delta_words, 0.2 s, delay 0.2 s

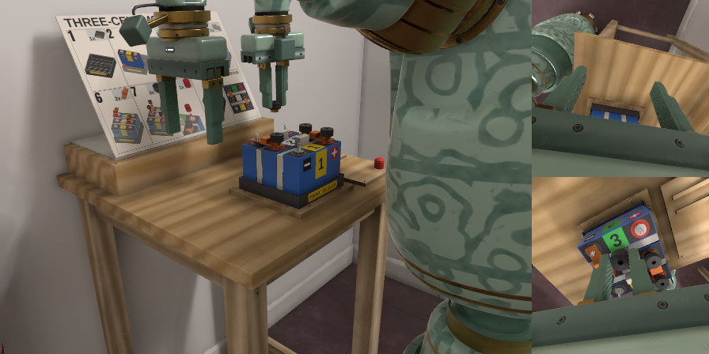R 12 163 816, 1 100 1, 81 -1 58, 21. L -103 153 576, 1 100 -1, -74 1 67, 80. Base. Camera 336, -1 36 93, 100 2 0

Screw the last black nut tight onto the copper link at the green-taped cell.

R left 34 down 24 near 34 ccw 17 tipleft 1 close 21 L right 0 tipaway 0 B500500500
